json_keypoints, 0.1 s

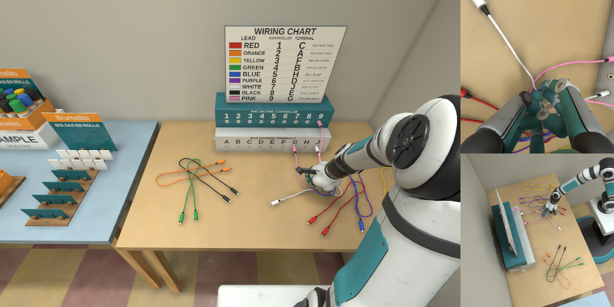R 521 -134 891, 35 7 -94, 48 -87 11, 17, tips 0 23 108, 19 -2 147, 13 13 147, 4 -6 127, 22 9 81. Base. Head 0 45. Camera 22 186 1557, 71 0 -71, 0 -100 0
{"arm": {"points": [479.3, -142.3, 1002.9, 512.1, -117.7, 888.7, 529.6, -149.5, 892.7], "thumb": [0.0, 23.5, 108.4], "index": [18.8, -1.6, 147.5], "middle": [12.6, 12.7, 147.2], "ring": [3.9, -6.3, 126.5], "little": [22.5, 9.4, 81.5]}, "base": [0.0, 0.0, 0.000], "head": [0.001, 0.785]}

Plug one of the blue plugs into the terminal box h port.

{"arm": {"points": [514.2, -144.4, 1004.8, 547.0, -121.5, 889.6, 562.2, -162.2, 894.1], "thumb": [0.0, 27.6, 100.5], "index": [16.8, 3.3, 145.6], "middle": [14.0, 7.9, 145.6], "ring": [9.4, -13.0, 115.3], "little": [20.1, 6.8, 93.4]}, "base": [0.1, 0.0, 0.000]}
